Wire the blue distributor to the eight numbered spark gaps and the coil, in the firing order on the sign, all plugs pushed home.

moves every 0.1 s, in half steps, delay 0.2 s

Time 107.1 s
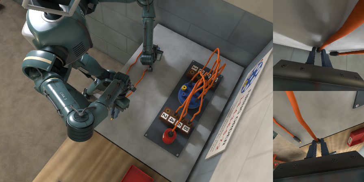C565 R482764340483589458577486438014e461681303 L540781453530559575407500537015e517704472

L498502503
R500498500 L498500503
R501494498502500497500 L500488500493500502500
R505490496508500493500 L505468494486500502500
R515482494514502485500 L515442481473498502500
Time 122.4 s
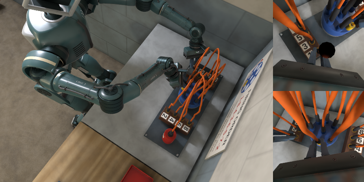C565 R570752378559581497495500400014e484688329 L586765407509589455402499479014e517709470

R496544499498500509500 L496546505505500504500
R496548499500500510500 L496550505506500505500
R496552499 L496552505508502506500
R496538499 L496538505506502505500
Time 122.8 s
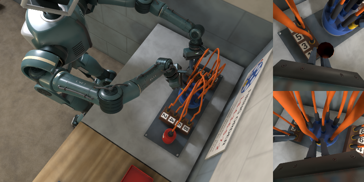C565 R570755378559581496495500400014e485690330 L586767407510589455402500479015e517711468

R497522500498500506500e500500503 L498524503503500502500
R497510500499500504500e500492503 L499512502502500501500
R499500502499500502500 L499500502500500500500
R499496502 L499496502
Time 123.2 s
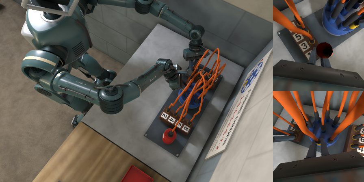C565 R570755378559581497494500400014e485690330 L586767407509589455402500479014e517710469

R499494502
L500494500
hold
R499498502 L499498502
